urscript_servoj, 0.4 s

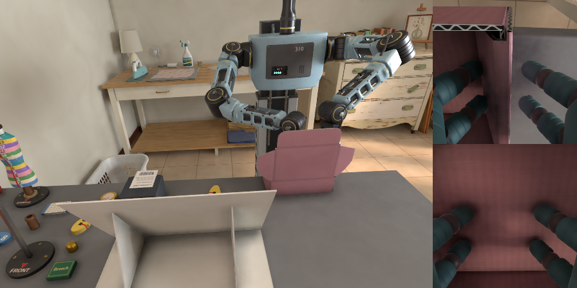R joints 59 21 -73 79 60 -89 -37, 498 -76 776, 0 0 -100, -2 100 0, 50, tips 18 -34 130, 19 33 130, -19 31 130, -19 -41 131. L joints 100 17 -126 92 91 -52 -14, 484 55 793, 14 -3 -99, -1 100 -4, 31, tips 18 22 131, 19 -25 132, -19 -23 131, -19 21 131. Torso joints 658. Base. Camera 1236 -293 1332, -88 -3 -47, -1 100 -6
servoj([1.0246, 0.3598, -1.2709, 1.3837, 1.0539, -1.5584, -0.6429]) # right
rq_move(140) # right
set_thumb([0.018, -0.034, 0.130]) # right
set_index([0.019, 0.033, 0.130]) # right
set_middle([-0.019, 0.031, 0.130]) # right
set_ring([-0.019, -0.041, 0.131]) # right
servoj([1.7411, 0.2951, -2.2066, 1.6138, 1.5866, -0.9089, -0.2521]) # left
rq_move(185) # left
set_thumb([0.018, 0.022, 0.131]) # left
set_index([0.019, -0.025, 0.132]) # left
set_middle([-0.019, -0.023, 0.131]) # left
set_ring([-0.019, 0.021, 0.131]) # left
set_torso([0.658])
set_base([0.000, 0.000, 0.0000])

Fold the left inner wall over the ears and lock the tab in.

servoj([1.0095, 0.3597, -1.2779, 1.3715, 1.0464, -1.5326, -0.6504]) # right
rq_move(115) # right
set_thumb([0.018, -0.038, 0.131]) # right
set_index([0.019, 0.039, 0.131]) # right
set_middle([-0.019, 0.039, 0.131]) # right
set_ring([-0.019, -0.040, 0.131]) # right
servoj([1.7274, 0.2880, -2.1999, 1.5954, 1.5890, -0.9054, -0.2503]) # left
rq_move(236) # left
set_thumb([0.018, 0.013, 0.131]) # left
set_index([0.019, -0.022, 0.131]) # left
set_middle([-0.019, -0.022, 0.131]) # left
set_ring([-0.019, 0.013, 0.131]) # left
set_torso([0.656])
set_base([0.000, 0.000, 0.0005])
